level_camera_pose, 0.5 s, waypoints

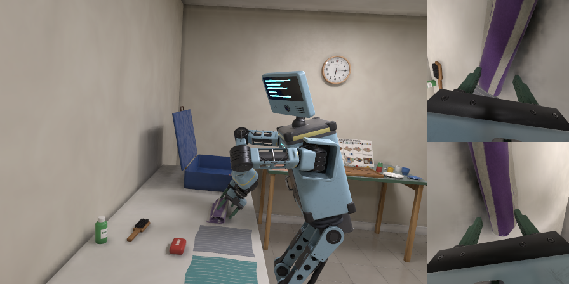R 123 617 1711, -56 83 5, -83 -56 6, 70. L 100 619 1535, -56 83 4, 83 56 -5, 70. Base. Camera 662, 1 16 99, 100 -6 0
R531654678444583505417444506070 L525655634444583504583556495070 B500500500

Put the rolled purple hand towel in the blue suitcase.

R526656678444583505418444506070 L521656634444583504583556495070
